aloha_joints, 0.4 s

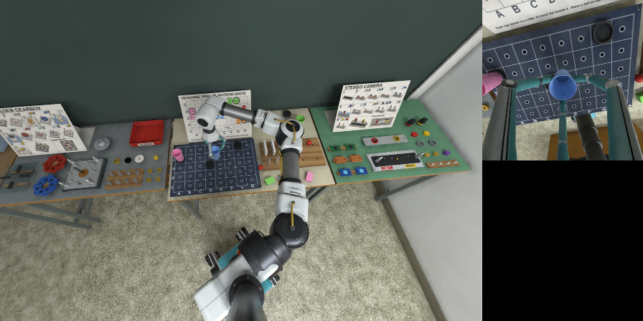R joints 91 49 -85 85 -92 94 19, 581 -237 134, 0 0 -100, -95 -30 0, 47, tips 0 -30 199, 27 15 199, -25 15 199. Torso joints 344. Base. Head -36 62. Camera 66 -47 1030, 38 -27 -89, -59 -81 0
[1.581, 0.848, -1.479, 1.485, -1.607, 1.635, 0.325, 0.27, 0.000, -0.030, 0.199, 0.027, 0.015, 0.199, -0.025, 0.015, 0.199, 0.344, 0.000, 0.000, 0.000, -0.631, 1.084]

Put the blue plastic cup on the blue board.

[1.556, 0.763, -1.483, 1.507, -1.616, 1.613, 0.393, 0.19, 0.000, -0.019, 0.197, 0.012, 0.007, 0.195, -0.011, 0.007, 0.195, 0.344, 0.000, 0.000, 0.000, -0.628, 1.084]
